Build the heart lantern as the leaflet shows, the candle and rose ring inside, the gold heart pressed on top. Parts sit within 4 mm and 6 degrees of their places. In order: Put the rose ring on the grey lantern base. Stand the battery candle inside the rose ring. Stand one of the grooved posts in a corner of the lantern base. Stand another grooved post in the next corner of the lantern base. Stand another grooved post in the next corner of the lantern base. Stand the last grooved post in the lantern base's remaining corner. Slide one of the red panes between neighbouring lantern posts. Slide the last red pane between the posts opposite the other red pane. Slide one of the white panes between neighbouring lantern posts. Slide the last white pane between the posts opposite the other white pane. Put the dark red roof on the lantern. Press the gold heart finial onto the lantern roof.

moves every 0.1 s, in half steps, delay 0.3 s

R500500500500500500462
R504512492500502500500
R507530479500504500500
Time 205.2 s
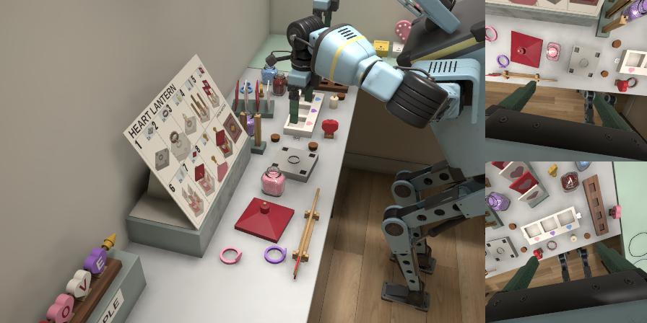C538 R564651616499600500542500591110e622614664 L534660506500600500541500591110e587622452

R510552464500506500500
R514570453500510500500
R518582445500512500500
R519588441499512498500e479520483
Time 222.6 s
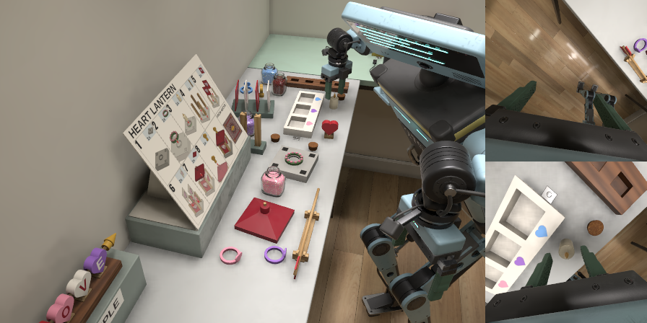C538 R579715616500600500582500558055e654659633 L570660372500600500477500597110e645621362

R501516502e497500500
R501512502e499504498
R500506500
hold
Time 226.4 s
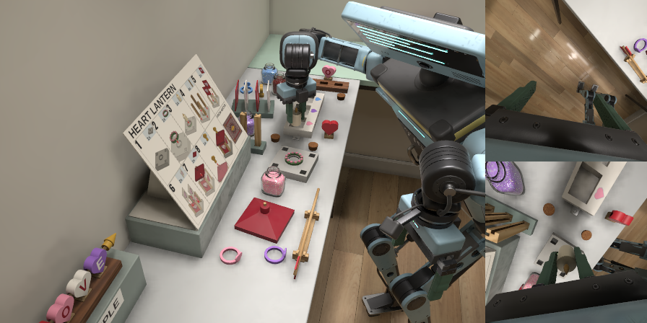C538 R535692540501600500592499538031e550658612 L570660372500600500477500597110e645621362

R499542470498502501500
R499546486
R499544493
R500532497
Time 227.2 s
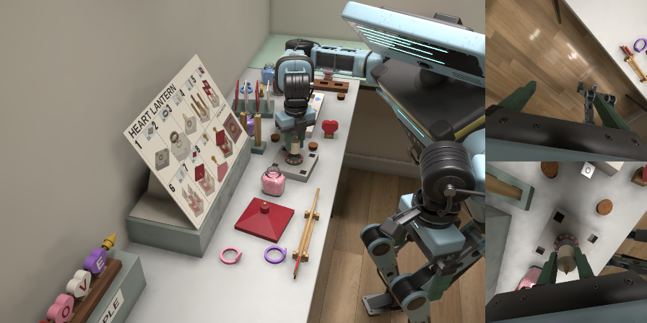C538 R534706526500600500594500535031e543664602 L570660372500600500477500597110e645621362

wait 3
R498508501
R500518503
R500520503
R501518502
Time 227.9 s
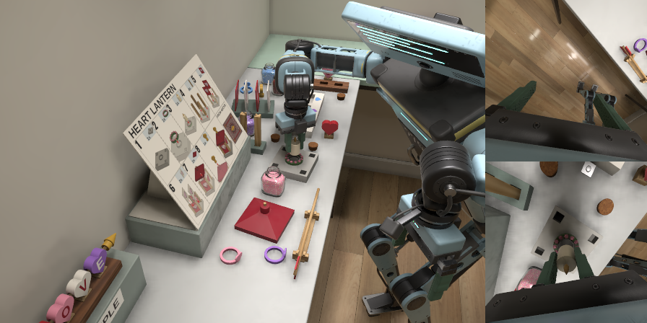C538 R534707526500600500594500535031e543664602 L570660372500600500477500597110e645621362

R500514500
R500510500
R500510500498500501500
R500510500
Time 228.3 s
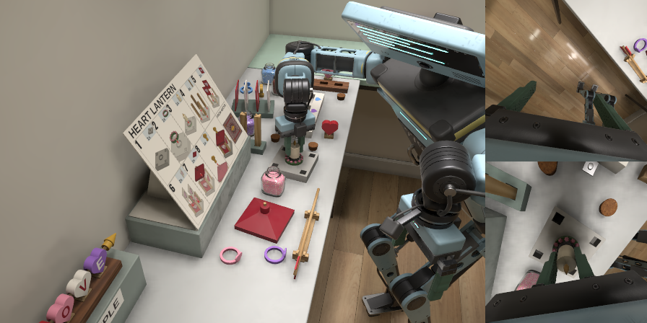C538 R534710526500600500594500535031e543666602 L570660372500600500477500597110e645621362

R498508501
R498508501
R500510500
R500508500
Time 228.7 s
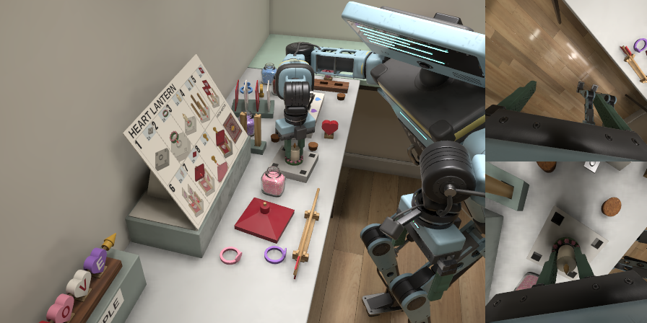C538 R534713526500600499594501535031e544667603 L570660372500600500477500597110e645621362

R500504500
hold
hold
R500506500500500500511
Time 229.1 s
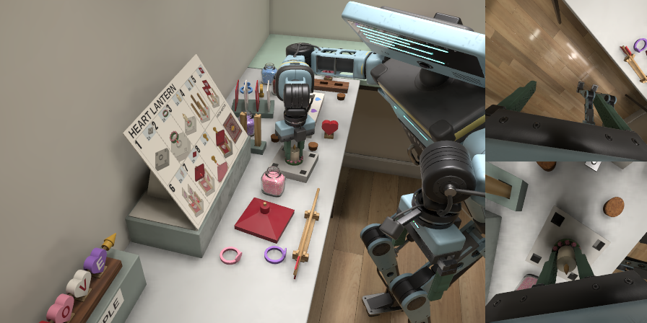C538 R534714526499600499594501535031e544668603 L570660372500600500477500597110e645621362

hold
hold
R500500500
hold
hold
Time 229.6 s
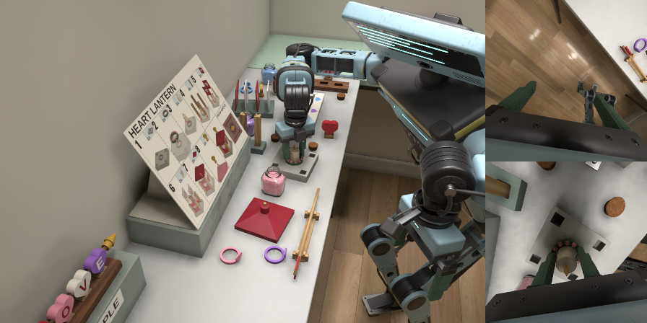C538 R534715526499600499594501535042e544668603 L570660372500600500477500597110e645621362

R500478500
R498452501502502499500
R497428502502504499500e493460495
R491416507500506500500
R478414517500512500500
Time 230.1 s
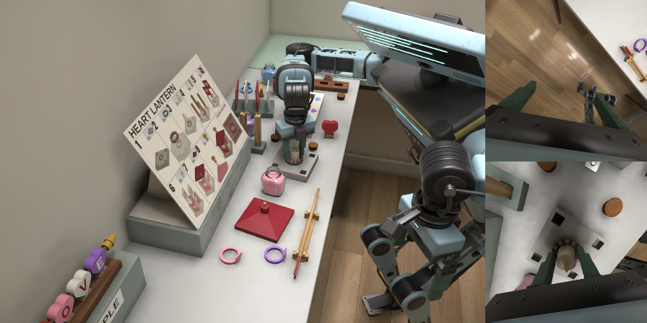C538 R534712526500600499594501535042e544667603 L570660372500600500477500597110e645621362

R465420530502522499500e508450514
R452426543500530500500e515446519
R445432549500536500500e519448523
R441434555502540499500e521450519
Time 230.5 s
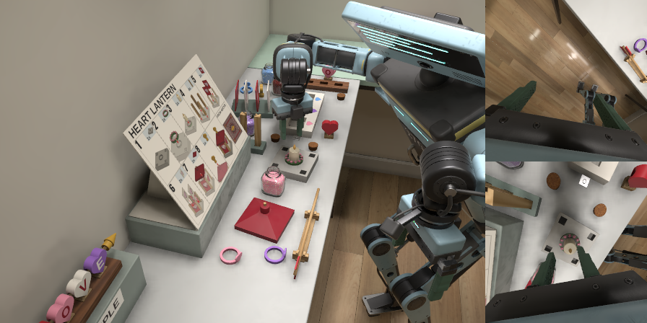C538 R530694529500600500596500528042e543659603 L570660372500600500477500597110e645621362

R438434554500540500500e518450513
R438440554500538500500e517458512
R442448552501536502500e514458504
R454472539503530500500e508472501
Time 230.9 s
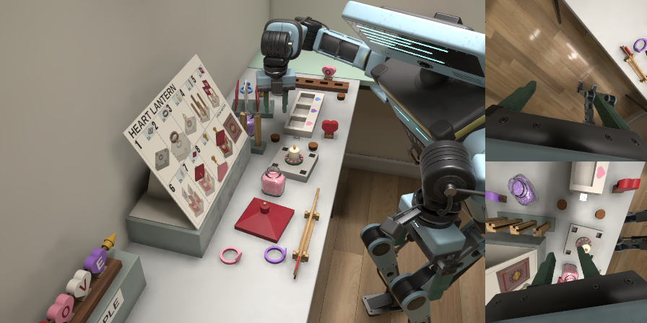C538 R518678540501600500600499500042e547647608 L570660372500600500477500597110e645621362

R470498524503520500500e504492502
R483528511501510502500e501508504
R491550505501506502500
R497552500
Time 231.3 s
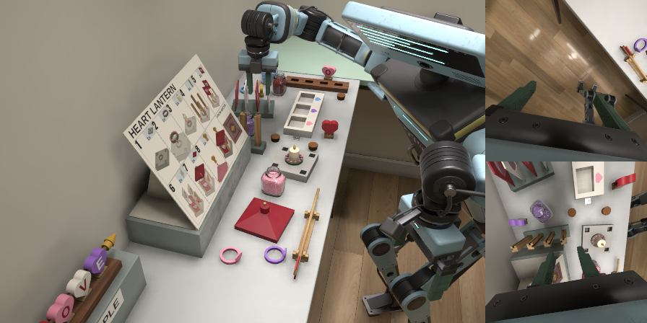C538 R506670550501600500597499474042e550639609 L570660372500600500477500597110e645621362

R499546498
R500536497
R502526499
R502516499
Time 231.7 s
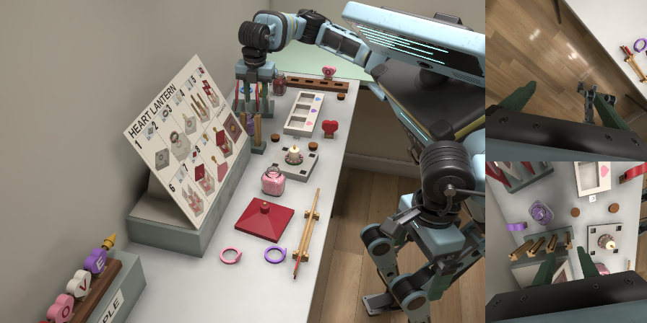C538 R505679551500600501596500472042e550642610 L570660372500600500477500597110e645621362

R500508500
R500504500
hold
hold
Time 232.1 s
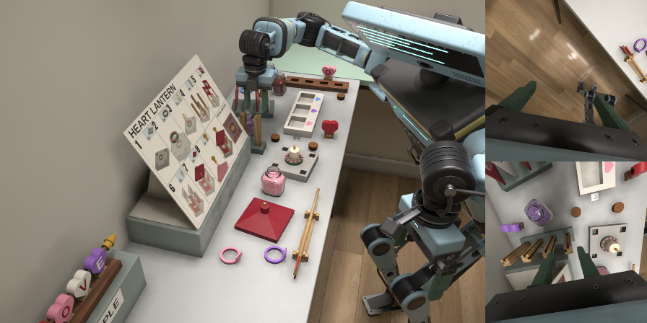C538 R505684551500600501596500472042e550645611 L570660372500600500477500597110e645621362

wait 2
R500508497500502500490
R502518493
R502526493498502501500
R503532495
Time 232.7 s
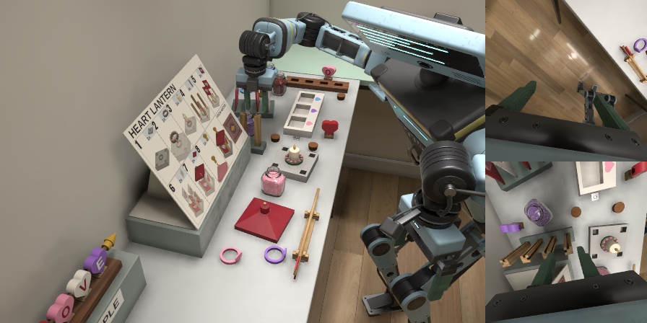C538 R505685551500600501596500472042e550645611 L570660372500600500477500597110e645621362

R502536499
R500536500
R500536500
R500534500
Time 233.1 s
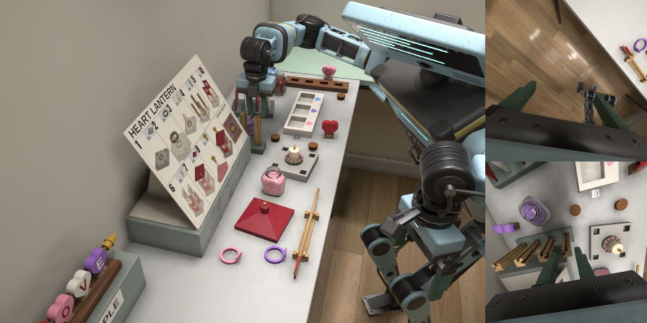C538 R506690549500600500596500470032e550647612 L570660372500600500477500597110e645621362

R500530500e501504504
R500526500498500501500
R500520500
R500516500
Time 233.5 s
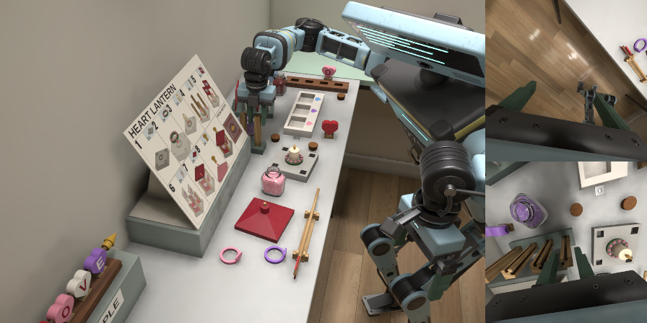C538 R506698549500600500596500470032e550650612 L570660372500600500477500597110e645621362

R500510500
R500506500
hold
hold
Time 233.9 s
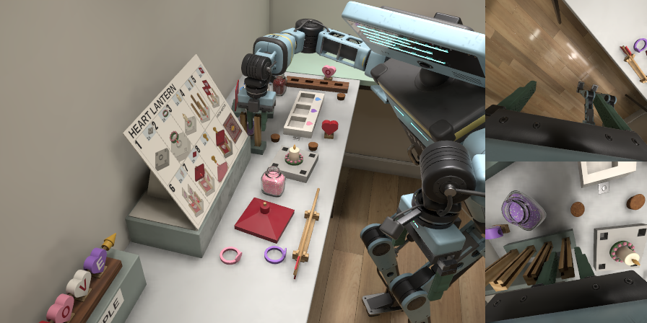C538 R506702549499600499596501470032e551651613 L570660372500600500477500597110e645621362

hold
R500500500500500500468
hold
hold
hold
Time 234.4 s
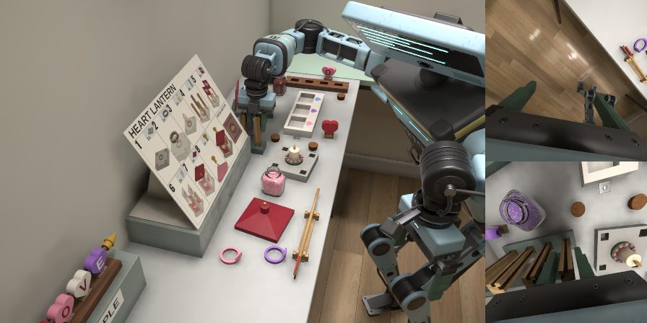C538 R506703549499600499596500470032e551652613 L570660372500600500477500597110e645621362

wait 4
R502490499
R502478499
R500466500
R500458500
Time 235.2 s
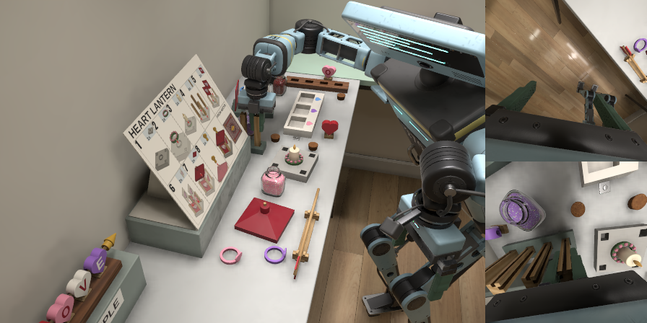C538 R506703549499600499596501470018e551652613 L570660372500600500477500597110e645621362

R499452498
R499452498
R498452501
R500450503
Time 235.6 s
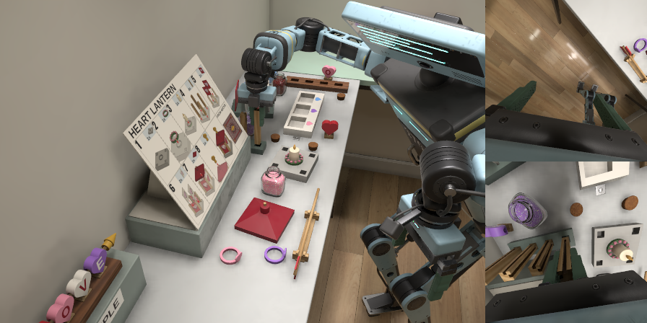C538 R506695549499600499596501470018e551648612 L570660372500600500477500597110e645621362

R501448502e499474493
R500448503
R500444503502502499500
R498440501502504499500
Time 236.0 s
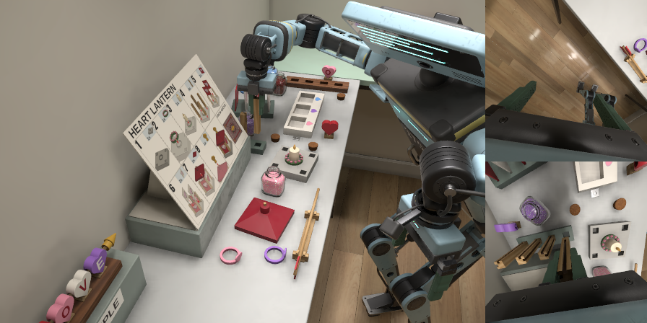C538 R506686549499600499596501470018e550646611 L570660372500600500477500597110e645621362

R502442496500510500500
R505448491500522500500
R509468480500538500500
R512486470500550500500e495480484
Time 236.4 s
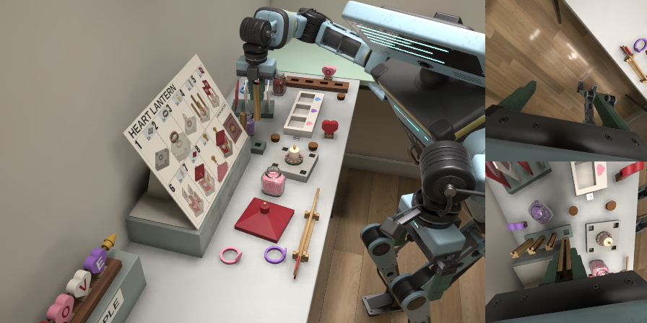C538 R506673550500600500595500469018e550640609 L570660372500600500477500597110e645621362

R515504465502554499500
R514510463500556500500
R514516463500558500500
R515516465500558500500
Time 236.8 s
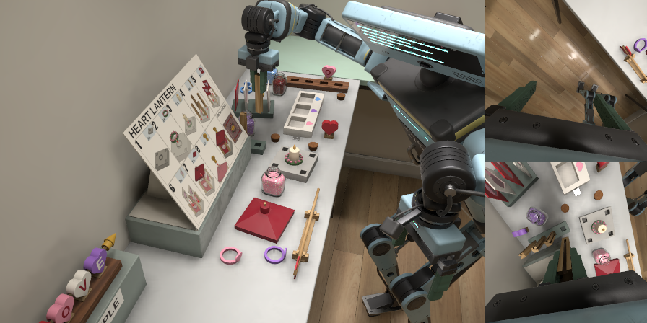C538 R508666546500600499584500445018e549636606 L570660372500600500477500597110e645621362

R514516463500558500500
R514516463500558500500e493488482
R516516462500558500500
R515514465500558500500
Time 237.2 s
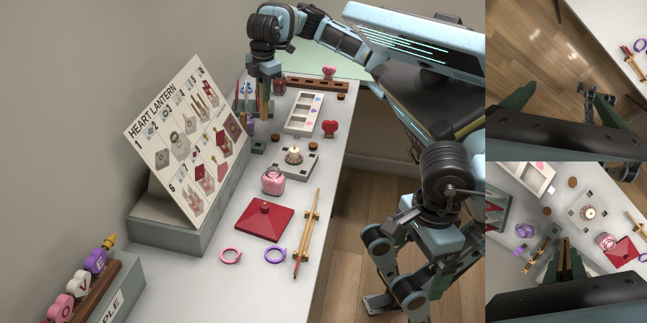C538 R511669538500600500553500415018e547635603 L570660372500600500477500597110e645621362

R515516465500558500500
R515520465500558500500
R515530465500556500500
R512540467500552500500
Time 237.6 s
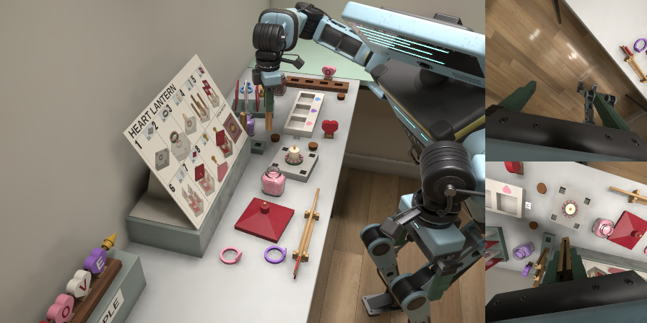C538 R514672530500600500511500401018e546633599 L570660372500600500477500597110e645621362

R510554477500538500500e490506485
R507566487500524500500
R503562495500512500500
R502552499500504500500
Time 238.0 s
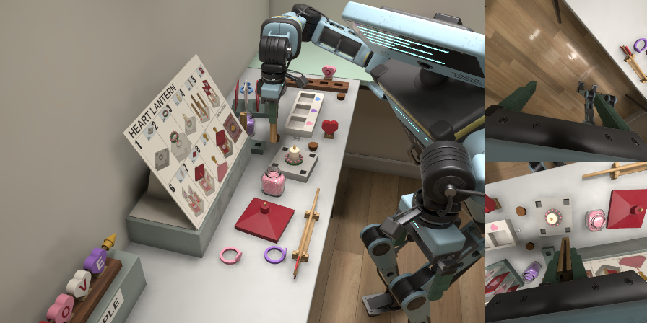C538 R518679522500600499470499405018e543633595 L570660372500600500477500597110e645621362

R500534500500502500500
R500518500
R500508500
hold
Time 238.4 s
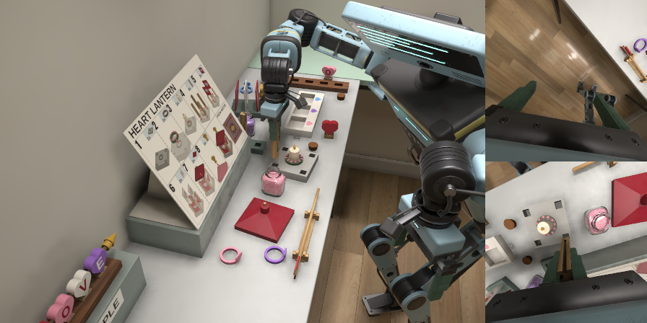C538 R519693520500600500459500409018e541638594 L570660372500600500477500597110e645621362

hold
hold
hold
hold
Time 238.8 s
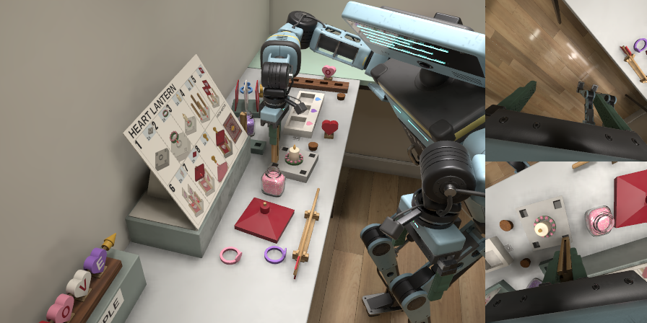C538 R518694520500600500458500409018e541638594 L570660372500600500477500597110e645621362

hold
R502506499
R502512499
R502514499500498500500
R500512500
R500510500
R500508500
R500506500500498500500
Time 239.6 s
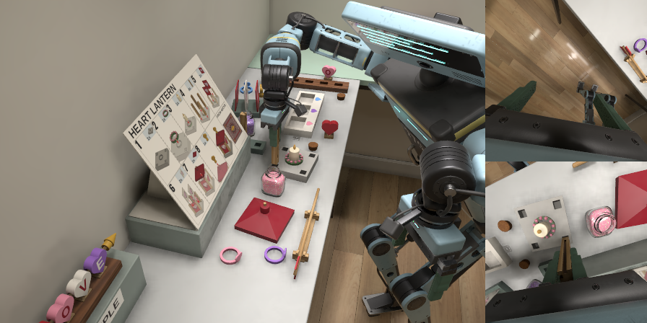C538 R519696520500600500459500409018e541639594 L570660372500600500477500597110e645621362

R501508502
R501508502500502500500
R500508500500504500500
R500510500
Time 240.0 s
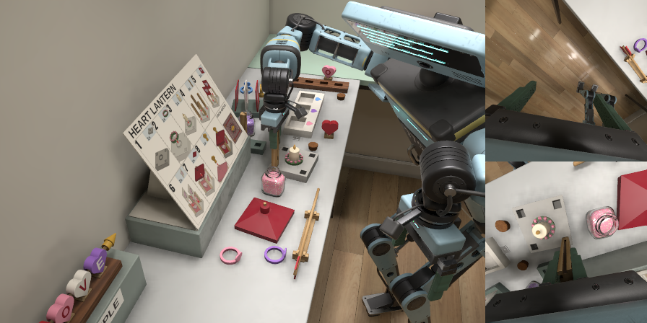C538 R519698520500600500460499408018e541640594 L570660372500600500477500597110e645621362

R500508500500498500500
R500504500
hold
hold
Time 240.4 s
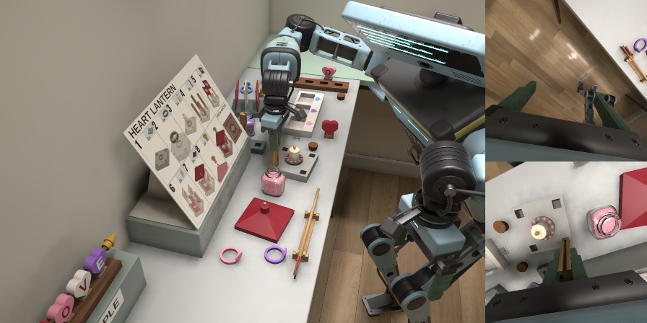C538 R519700520500600500458500409018e541641594 L570660372500600500477500597110e645621362

R500504500
R500508500
R502512499
R502514499
R500512500
